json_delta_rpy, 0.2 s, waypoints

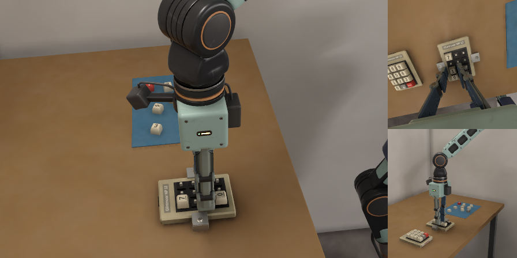R 565 202 47, 0 1 -100, 1 -100 -1, 27. Base. Camera 592 695 590, -3 -76 -65, -100 7 -4

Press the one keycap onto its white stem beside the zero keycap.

{"arm": {"position": {"x": 0.1, "y": -0.1, "z": 2.1}, "rotation": {"roll": 0.0, "pitch": -0.1, "yaw": 0.0}, "grip": 0.21}, "base": {"forward": -0.1, "left": 0.0, "turn_left": 0.0}}
